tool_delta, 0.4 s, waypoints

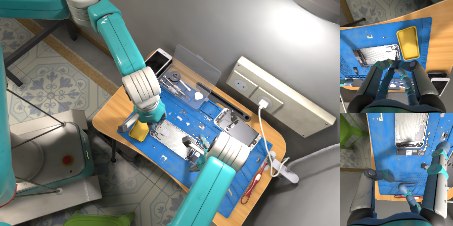R 142 705 105, 0 100 0, 99 0 16, 16, tips 0 -15 111, 93 0 111, 0 14 111, -95 0 110. L -18 692 244, 10 99 -3, -99 10 -1, 4, tips 0 9 123, 8 0 123, 0 -8 123, -10 0 123. Base. Camera 785, 4 93 36, 100 -5 0

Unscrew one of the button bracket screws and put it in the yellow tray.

R500500500500500500501i503500496m500500500r499500499 L499503501499499388496t500491495i483502490m500517490r518502490 B500500500
